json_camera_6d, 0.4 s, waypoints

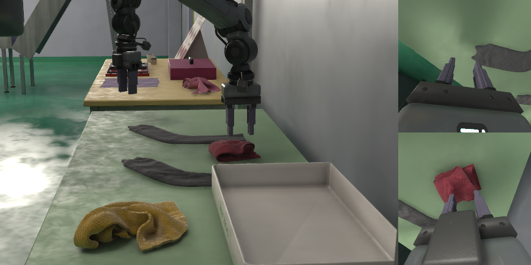R 108 -6 1642, 1 97 24, 99 -4 15, 44. L -228 -139 1998, 0 97 24, 64 19 -74, 44. Base. Camera 1260, 0 -97 -24
{"right": {"position": [0.108, -0.006, 1.642], "rotation": [-0.152, -0.237, 0.959, 0.988, -0.044, 0.146], "gripper": 0.044}, "left": {"position": [-0.228, -0.139, 1.998], "rotation": [0.765, -0.153, 0.625, 0.644, 0.186, -0.742], "gripper": 0.044}, "base": [0.000, 0.000, 0.000]}

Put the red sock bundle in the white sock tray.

{"right": {"position": [0.074, -0.036, 1.609], "rotation": [-0.173, -0.238, 0.956, 0.985, -0.041, 0.168], "gripper": 0.094}, "left": {"position": [-0.228, -0.139, 1.998], "rotation": [0.765, -0.153, 0.625, 0.644, 0.187, -0.742], "gripper": 0.044}, "base": [0.000, 0.000, 0.000]}
